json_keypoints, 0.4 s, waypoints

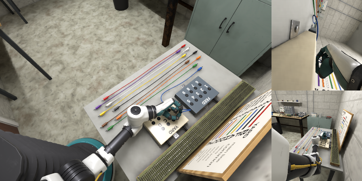R 560 -542 69, 4 -96 -29, 99 -1 17, 0, tips 17 38 106, 20 53 108, 7 44 63, -10 42 57, -22 42 51. Base. Camera 292 -471 694, 40 25 -88, 45 -89 -5
{"arm": {"points": [555.0, -427.5, 104.4, 550.5, -542.1, 67.7, 570.2, -542.2, 71.1], "thumb": [17.0, 38.4, 106.2], "index": [19.8, 53.4, 107.8], "middle": [6.7, 44.4, 63.5], "ring": [-10.0, 42.5, 56.6], "little": [-22.1, 41.6, 51.2]}, "base": [0.0, 0.0, 0.000]}

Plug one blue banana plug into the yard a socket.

{"arm": {"points": [553.2, -418.3, 116.3, 546.6, -532.7, 78.4, 572.0, -532.6, 82.5], "thumb": [17.3, 31.6, 106.3], "index": [17.5, 62.5, 108.0], "middle": [5.7, 43.3, 74.7], "ring": [-10.0, 40.4, 62.6], "little": [-21.1, 39.6, 56.2]}}
